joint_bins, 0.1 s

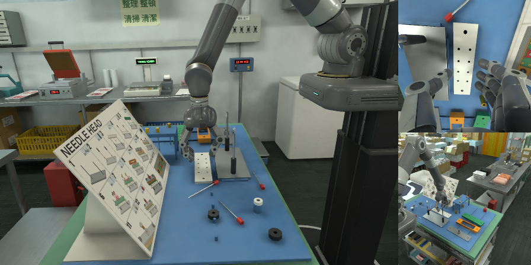R joints -13 41 -4 113 -1 30 -5, 545 79 73, 0 0 -100, 100 2 0, 53, tips 0 -39 176, 30 37 178, 0 37 178, -30 37 178. Torso joints 884. Base. Camera 541 902 458, 1 -94 -35, -100 0 -3

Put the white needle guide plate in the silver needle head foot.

129 132 129 127 129 125 128 88 128 128 128 128 128 128 128 128 128 128 128 128 128 128 128 128
